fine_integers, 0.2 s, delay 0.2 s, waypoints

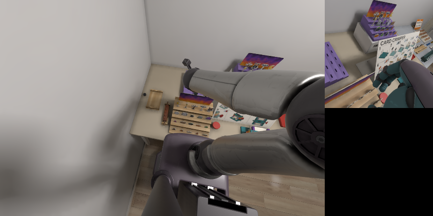R 384 37 334, 11 7 -99, 53 -85 0, 31, tips 15 24 125, 24 70 125, 6 70 125, -10 41 65, -21 39 60. Base. Camera 1 166 880, 42 8 -90, 19 -98 0
38375,3722,33383,-29809,-8457,-1866,3098,1462,2369,12461,2352,6976,12521,617,6958,12503,-958,4067,6548,-2150,3880,5960,0,0,0

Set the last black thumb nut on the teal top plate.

41185,13173,30348,-27384,-13730,-2106,3117,1479,2377,12464,2446,6973,12518,619,6951,12507,-960,4063,6480,-2132,3876,5963,7,-68,-2
